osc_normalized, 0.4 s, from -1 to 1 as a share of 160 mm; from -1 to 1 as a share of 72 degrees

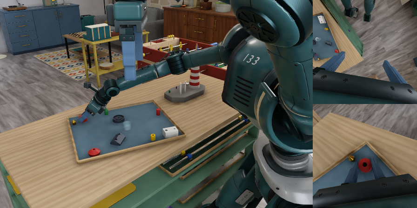R 708 -357 23, 70 -2 -72, -2 -100 1, 36. L 383 163 452, 0 0 -100, 0 100 0, 110. Base. Camera 308 679 622, 6 -89 -45, -100 -6 -1

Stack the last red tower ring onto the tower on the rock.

[-0.046, -0.033, 0.505, 0.000, 0.000, -0.019, 0.99, 0.000, 0.000, 0.000, 0.000, 0.000, 0.000, -1.00, 0.000, 0.000, 0.000]
